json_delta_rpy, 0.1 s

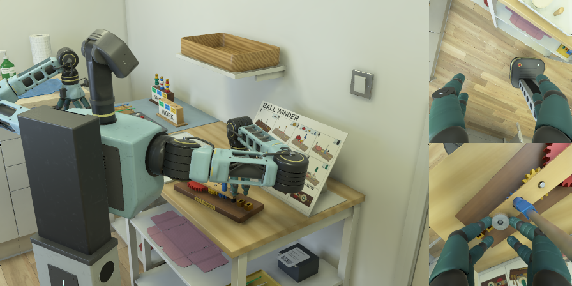R 398 -246 873, 1 -1 -100, 83 55 0, 25, tips 19 -20 132, 19 20 132, -19 19 131, -19 -20 132. L 302 370 1046, 0 0 -100, 0 -100 0, 112, tips 19 66 131, 19 -66 131, -19 -66 131, -19 66 131. Base. Camera -819 -806 1620, 81 43 -40, 47 -88 0

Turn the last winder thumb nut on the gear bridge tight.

{"right": {"position": {"x": -3.6, "y": -0.8, "z": -0.1}, "rotation": {"roll": 0.1, "pitch": -0.1, "yaw": -11.0}, "grip": 0.07, "thumb": {"thumb_x": 0.0, "thumb_y": 5.4, "thumb_z": -2.6}, "index": {"index_x": 0.0, "index_y": -9.1, "index_z": -4.8}, "middle": {"middle_x": 0.0, "middle_y": -9.3, "middle_z": -4.5}, "ring": {"ring_x": 0.0, "ring_y": 9.0, "ring_z": -4.2}}}
